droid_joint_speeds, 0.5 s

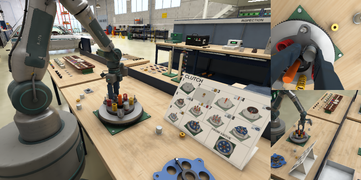R joints -28 17 128 -1 35 70, 393 187 102, 1 -1 -100, 66 75 0, 39. Torso joints 129. Base. Camera 269 -588 494, 28 86 -42, 95 -31 -1

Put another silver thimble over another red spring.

[-0.09, -0.08, -0.10, 0.02, 0.17, -0.07, 0.57, 0.000, 0.000, 0.000, 0.000]
